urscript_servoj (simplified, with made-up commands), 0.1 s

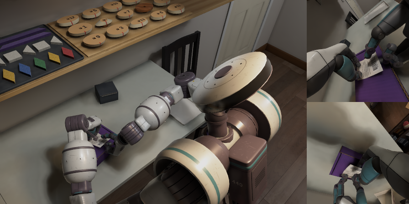R joints 85 24 -93 122 28 -85 -79, 591 94 907, 94 11 -33, -35 17 -92, 12, tips 22 37 153, 23 83 154, 9 54 93. L joints 49 30 -27 108 57 -79 -36, 677 106 889, 17 2 -99, -33 94 -3, 18, tips 20 -39 154, 30 -77 155, 6 -77 155. Torso joints 492. Base. Camera -151 662 2087, 45 -56 -69, -74 -67 7
right: servoj([1.4831, 0.4143, -1.6194, 2.1302, 0.4948, -1.4818, -1.3864])
right: rq_move(229)
right: set_thumb([0.022, 0.037, 0.153])
right: set_index([0.023, 0.083, 0.154])
right: set_middle([0.009, 0.054, 0.093])
left: servoj([0.8466, 0.5199, -0.4646, 1.8835, 0.9929, -1.3746, -0.6354])
left: rq_move(217)
left: set_thumb([0.020, -0.039, 0.154])
left: set_index([0.030, -0.077, 0.155])
left: set_middle([0.006, -0.077, 0.155])
set_torso([0.492])
set_base([0.000, 0.000, 0.0000])

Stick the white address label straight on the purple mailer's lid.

right: servoj([1.4803, 0.4140, -1.6218, 2.1420, 0.4891, -1.4897, -1.3785])
right: rq_move(252)
right: set_thumb([0.023, 0.045, 0.151])
right: set_index([0.024, 0.078, 0.153])
right: set_middle([0.009, 0.053, 0.089])
left: servoj([0.8348, 0.5180, -0.4639, 1.8724, 0.9917, -1.3573, -0.6461])
left: set_thumb([0.027, -0.040, 0.154])
left: set_index([0.029, -0.079, 0.155])
set_torso([0.491])
set_base([0.000, 0.000, -0.0003])
